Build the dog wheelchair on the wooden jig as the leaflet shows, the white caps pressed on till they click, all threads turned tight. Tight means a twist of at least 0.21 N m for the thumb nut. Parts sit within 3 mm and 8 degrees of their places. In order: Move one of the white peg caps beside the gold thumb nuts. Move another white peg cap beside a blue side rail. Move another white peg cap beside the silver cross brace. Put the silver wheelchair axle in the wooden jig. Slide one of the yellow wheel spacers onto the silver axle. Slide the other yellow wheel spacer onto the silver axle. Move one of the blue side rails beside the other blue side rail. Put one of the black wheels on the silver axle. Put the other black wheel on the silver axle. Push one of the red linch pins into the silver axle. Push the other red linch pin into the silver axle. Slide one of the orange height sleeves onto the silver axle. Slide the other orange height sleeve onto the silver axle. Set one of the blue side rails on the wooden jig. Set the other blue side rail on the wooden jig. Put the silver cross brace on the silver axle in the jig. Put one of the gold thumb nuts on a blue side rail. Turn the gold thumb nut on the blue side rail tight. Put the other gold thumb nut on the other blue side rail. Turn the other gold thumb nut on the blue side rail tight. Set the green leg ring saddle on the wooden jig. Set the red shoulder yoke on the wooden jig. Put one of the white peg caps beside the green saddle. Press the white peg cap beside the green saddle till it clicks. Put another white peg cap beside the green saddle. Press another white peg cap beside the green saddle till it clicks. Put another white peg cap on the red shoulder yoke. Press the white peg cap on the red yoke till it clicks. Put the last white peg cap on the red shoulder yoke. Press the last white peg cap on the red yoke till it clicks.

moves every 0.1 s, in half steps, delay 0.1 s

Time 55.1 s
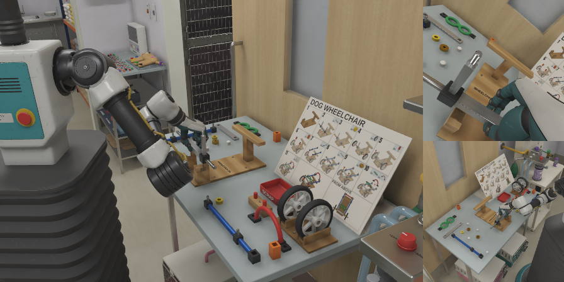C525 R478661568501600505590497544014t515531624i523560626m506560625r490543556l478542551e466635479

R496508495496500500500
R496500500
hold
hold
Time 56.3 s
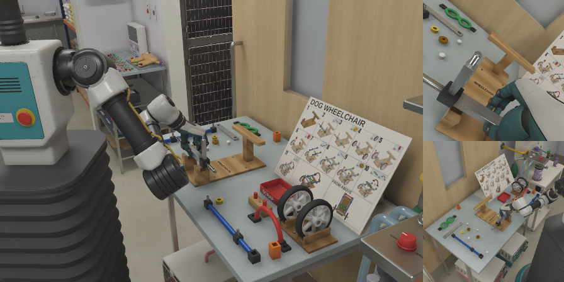C525 R478664567501600503590498543014t514531624i524560626m506560625r490543556l478542551e463637478

R495508503
R496516502
R496518502
R498514501
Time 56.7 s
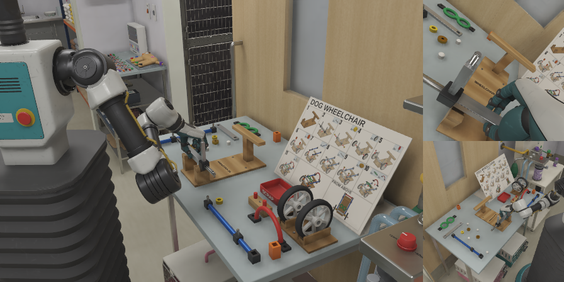C525 R478666567502600504591496542014t514531624i524560626m506560625r490543556l478542551e459639477

R499514503
R496518502
R496518502
R496512502
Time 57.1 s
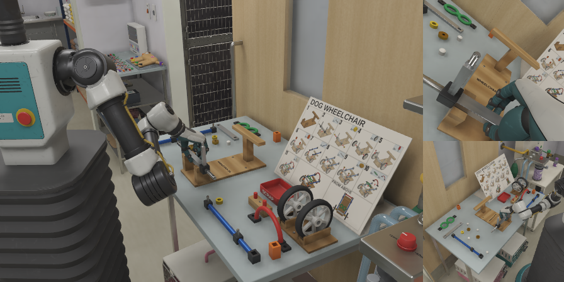C525 R478671567502600504591496542014t514531624i524560626m506560625r490543556l478542551e455641476

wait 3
R497498504t503522492i499489496m500490495
Rt501508498i500496499m500496499
Rt500499500i500501500m500501500
Rt500497500i499503500m500503500
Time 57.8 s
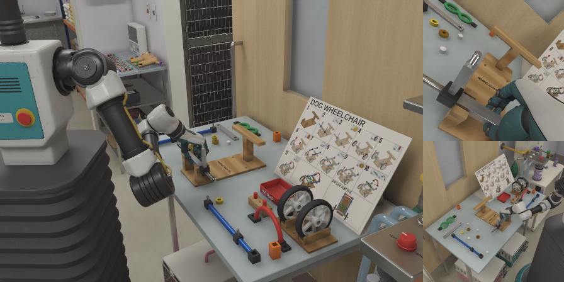C525 R478672567502600504591496542015t514531624i525560626m506561625r490543556l478542551e454641476

Rt500495500i500505500m500505500
Rt501493500i500510499m500508500r500498503l500499503
Rt501495500i500507499m500506500r500499503
Rt501498500i499504500r500498507l501498506
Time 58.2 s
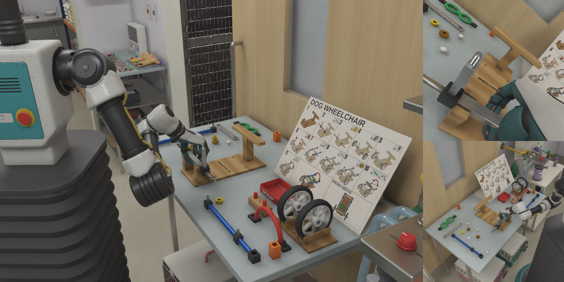C525 R478672568502600504591496542025t514525624i524566626m506566625r490543556l478541551e454641476

R498494501t500501500r500499504l500499503
R498478501
R496460500r500500502l500500502
R496450500
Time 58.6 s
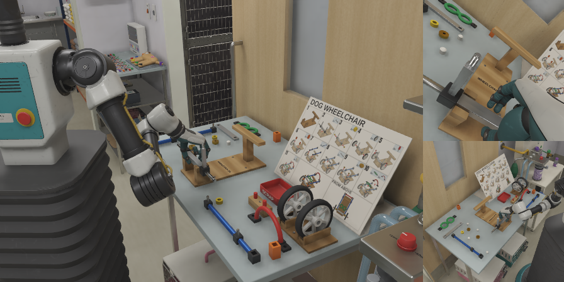C525 R478670567502600504591496542031t515524624i523570626m506569625r490541562l478540556e455640476

R496452500r500500502
R496468502r500500502l501500502
hold
hold
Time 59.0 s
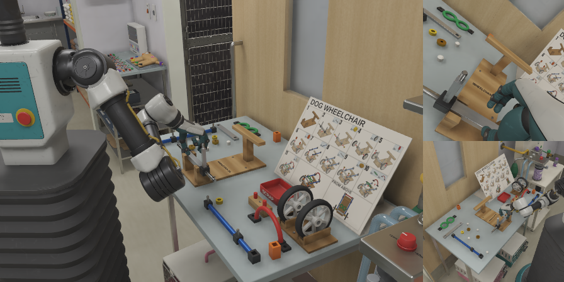C525 R478662567502600504591496542031t515524624i523570626m506569625r490541565l479539558e461638478

Rr500499501
hold
Rt500499500i500502500m500499500
Rt500492502i499510502m500492496
Rt500479502i496523501m499478478
Rt500470500i496531499m499477463
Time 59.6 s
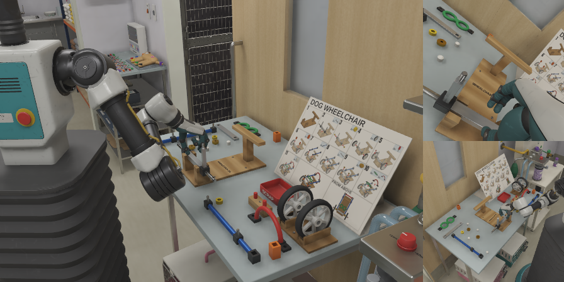C525 R477662567502600504591496542033t515522624i523572626m506567624r490540566l479539559e461638478

Rt500472497i494526496m500486459
Ri495514496m501496474
Rm501498489
Rm501498494
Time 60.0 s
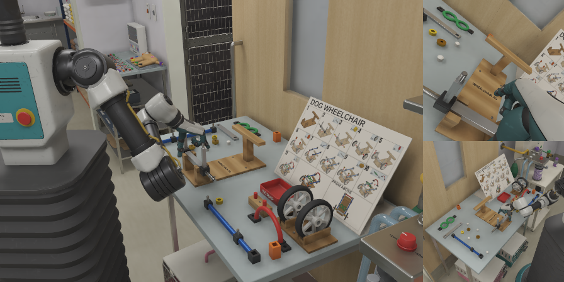C525 R478662567502600504591496542069t515490623i516602625m506545579r490540566l479539559e461638478

hold
hold
hold
hold
hold
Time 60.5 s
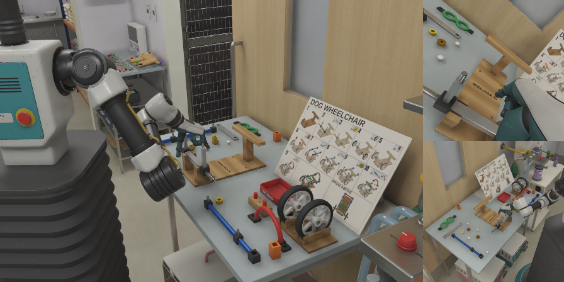C525 R478662567502600504591496542069t515488623i516601625m507543575r490540566l479539559e461638478

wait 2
R502476510502502499500t500515501i499491500
R509454520505506497500t500517501i499489500
R522440543513514498500t500515501i500490500
R535440565518522500500t500513500i500490499
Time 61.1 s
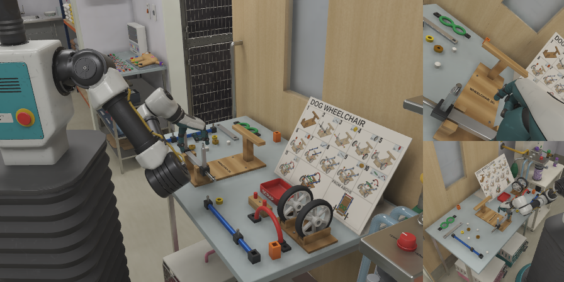C525 R479656569503600506592494539050t515502624i515592626m507543575r490540566l479539559e465636480

R545446581522526500500t500514500i500488500
R546454587524528500500i500488500
R542464589524528500500t500504500i500495500
R539472592524526500500t500502500i500495500
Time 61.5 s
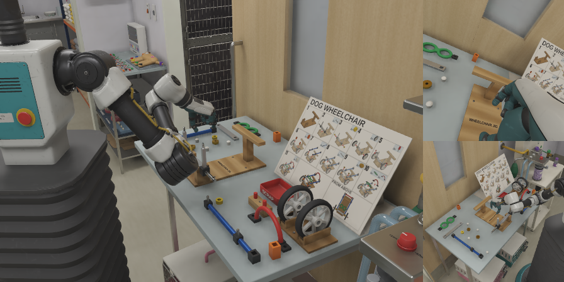C525 R489646586505598521597491521030t515516624i515579625m507543575r490540566l479539559e469637496

R536480596525524501500
R532490600526524503500t501511498i501487498m500500498r500501498l500500499
R524502602526522503500t501503500i501496500m500500499r499500500l500499500
R515516601524518504500t500499500i500502500l500500501
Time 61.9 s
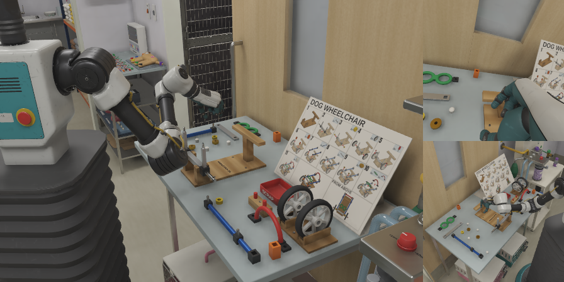C525 R496643606508593536600491502021t515521624i515571624m507543574r490540565l479539559e461641516

R505530599521514503500m500500501r500500501l500500501
R499542596521512503500
R491556588520510504500
R486568578518508505500
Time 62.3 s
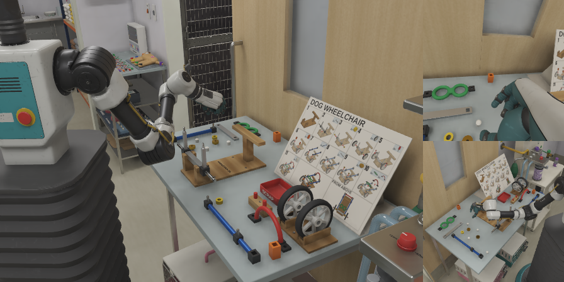C525 R497651629509586549599495490027t515518624i515576625m507543574r490540566l479539560e447641535

R484580565515504504500
R484588554512502503500
R486582535508500503500
R491570518505500502500
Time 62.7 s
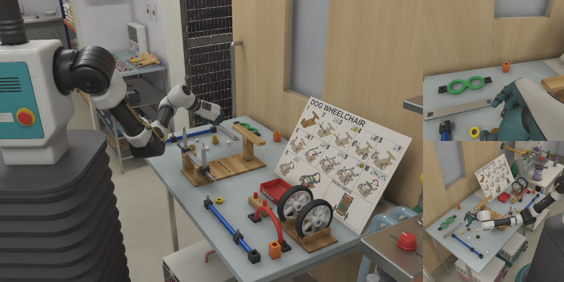C525 R495666640508583555599499488027t515518624i515576625m507543574r490540566l479539560e442640540

R495550504
R497530499
R497512499
hold
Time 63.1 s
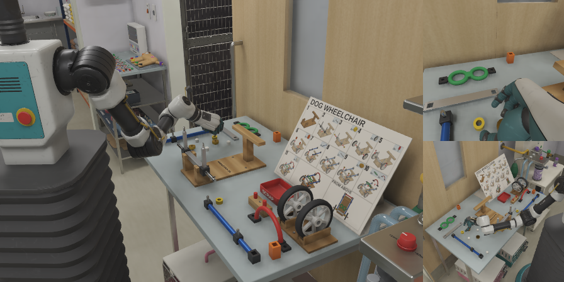C525 R494676642507582557599500488027t515518624i515576625m507543574r490540566l479539560e439640541

hold
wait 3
R500496496
R501494493
hold
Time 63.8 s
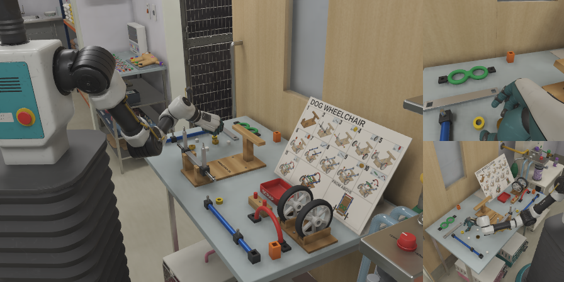C525 R494676642507582557599500488027t515518624i515576625m507543574r490540566l479539560e440640541

hold
hold
R498514510
R499530521
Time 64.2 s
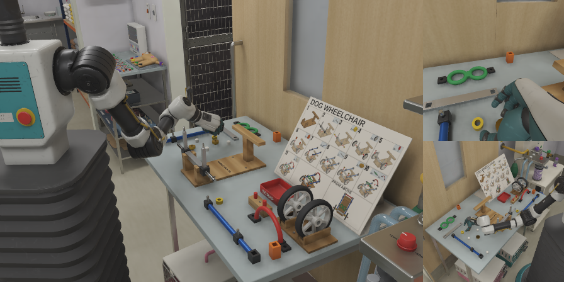C525 R494677642507582557599500488027t515518624i515576625m507543574r490540566l479539560e440640541

R499538527
R499536525
R499528521
R500518513500502500500
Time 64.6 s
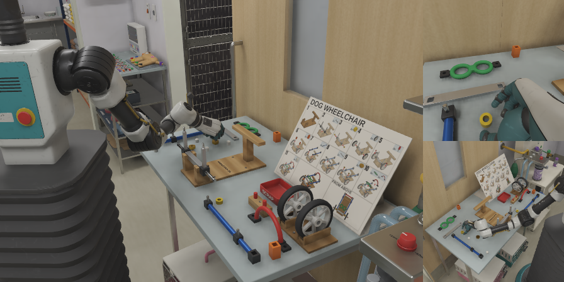C525 R495684647507582557599500488027t515518624i515576625m507543574r490540566l479539560e439638546

R501508506
R498500501
hold
Rt500505500i500496500
hold
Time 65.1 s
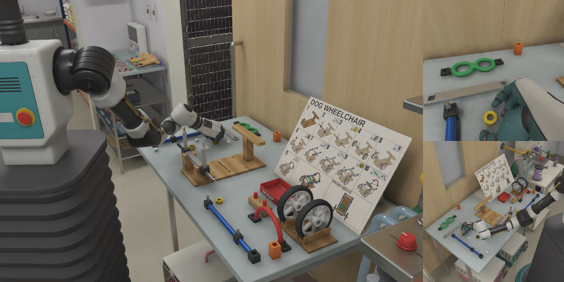C525 R495686648508582557599500487027t516518624i515576625m507543574r490540566l479539560e438635550

hold
Rt499504500i500496500
hold
Rt499503500i500496500
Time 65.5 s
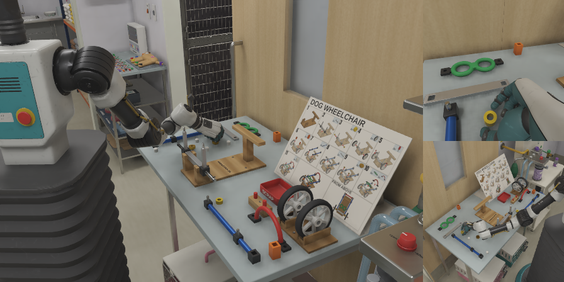C525 R495686648508582557599500487019t516523624i515570625m507543574r490540566l479539560e438635550

Rt499503500i500496500
Rt499504500i500496500
Ri500496500
Rt499504500i500496500
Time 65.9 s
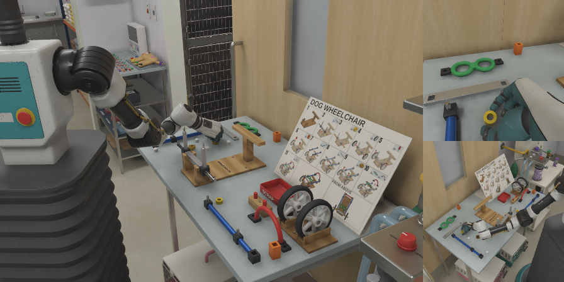C525 R495686648508582557599500487015t516525624i515567625m507543574r490540566l479539560e438635550

Rt499504500i500496500
Rt499504500i500496500
Rt498505500i500496500
Rt499502499i500498499
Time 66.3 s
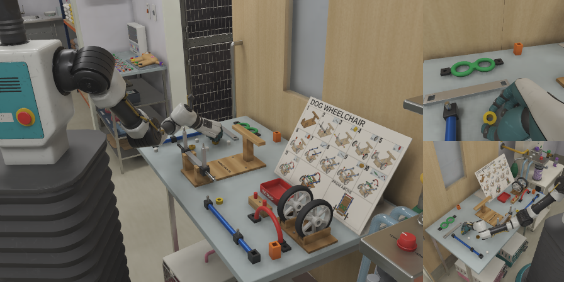C525 R495686648508582557599500487010t516528625i515563626m507543574r490540566l479539560e438635550

Rt499506498i501494498m500500498r500500498l500500499
Rt500510497i502490497m500500497r500500497l501500497
R497496499
R499490498m500500497r500500497
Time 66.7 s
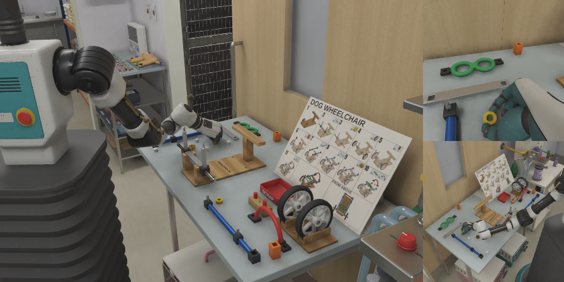C525 R495686648508582557599500487009t517529624i516562625m507543572r490540564l479539558e438635550

R499482498t499508498i500493498m500500497r500500497l501500497
R499472498t500505499i500496499m500500497
R497468499t501504499i500497499m500500497r500500497l500500498
R496476497t501504499r500501498l500501499
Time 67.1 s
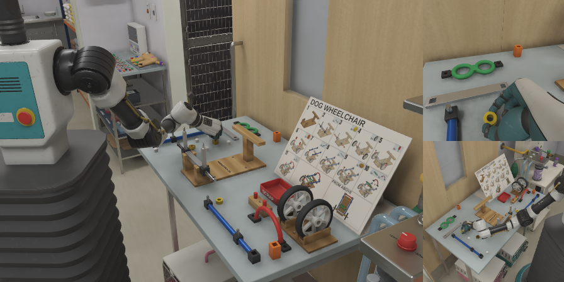C525 R495683648508582557599500487009t515529624i515562625m507543569r490540561l479539555e438636549

Rm500501499
R497494499r499501500l500501500
hold
hold
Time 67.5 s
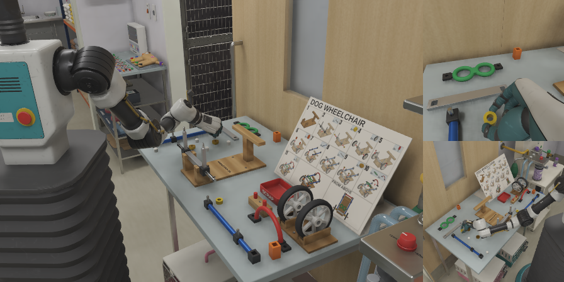C525 R495681648508582557599500487010t516529624i515563625m507544567r490541560l479540554e439636549

hold
R491480491493498499500
R484466485484494499500
R475460479474492497500
R469466473464490495500
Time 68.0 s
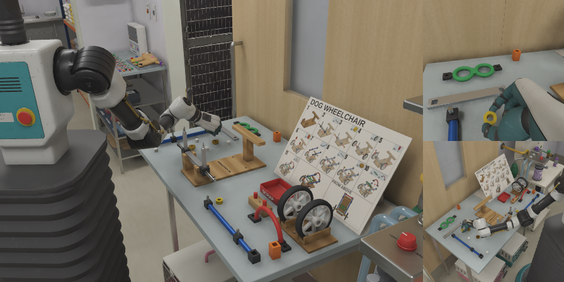C525 R494678647507585553599499489010t516529624i515563625m507544567r490541560l479540554e438636548

R466472470462490494500i500495499
R466478470460490495500t501505499
R466484470460490495500t501504499m500500499r500501499
R466486470459490493500r500501500
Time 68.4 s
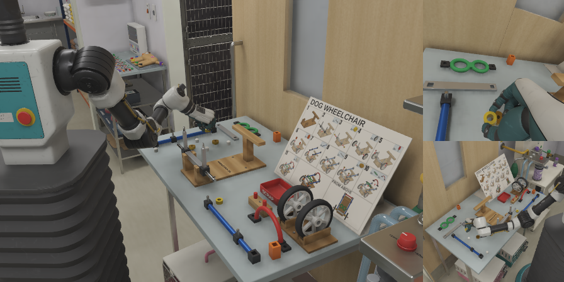C525 R487674641508595530600493497010t516529624i515563625m507544567r490541560l479540554e435636550

R464490471460488495500i500496499m499500500
R466492470460488495500t500504499
R466494470460490495500m500500501
R466496470462490494500
